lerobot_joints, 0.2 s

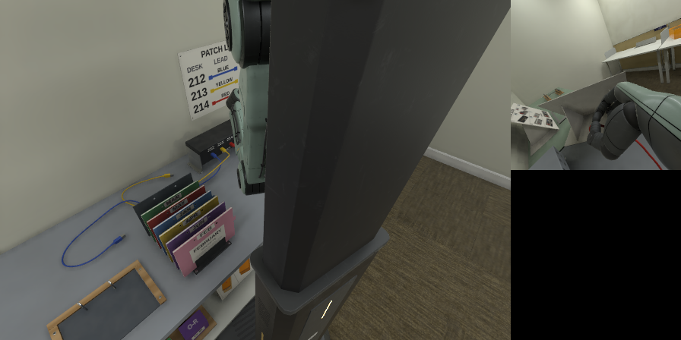R joints 21 7 101 -62 -79 135, 523 -390 1042, 57 -66 -50, -75 -66 3, 0, tips 24 46 129, 26 62 131, 8 54 76, -13 52 68. Torso joints 753. Base. Camera -260 237 1552, 63 -39 -67, -53 -85 0
{"j1.pos": 20.8, "j2.pos": 7.3, "j3.pos": 100.5, "j4.pos": -61.6, "j5.pos": -78.6, "j6.pos": 134.7, "grip.pos": 0, "thumb_x.pos": 23.8, "thumb_y.pos": 46.2, "thumb_z.pos": 128.6, "index_x.pos": 26.3, "index_y.pos": 62.3, "index_z.pos": 131.4, "middle_x.pos": 8.0, "middle_y.pos": 53.6, "middle_z.pos": 76.2, "ring_x.pos": -13.5, "ring_y.pos": 51.6, "ring_z.pos": 67.7, "t1.pos": 753.1, "forward.pos": 0.0, "left.pos": 0.0, "turn_left.pos": 0.0}

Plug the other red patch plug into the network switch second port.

{"j1.pos": 20.0, "j2.pos": 7.6, "j3.pos": 100.6, "j4.pos": -63.2, "j5.pos": -79.8, "j6.pos": 136.9, "grip.pos": 0, "thumb_x.pos": 23.3, "thumb_y.pos": 52.9, "thumb_z.pos": 125.5, "index_x.pos": 27.0, "index_y.pos": 54.5, "index_z.pos": 126.3, "middle_x.pos": 8.0, "middle_y.pos": 53.6, "middle_z.pos": 76.2, "ring_x.pos": -13.5, "ring_y.pos": 51.7, "ring_z.pos": 67.6, "t1.pos": 753.1, "forward.pos": -0.1, "left.pos": 0.0, "turn_left.pos": 0.0}
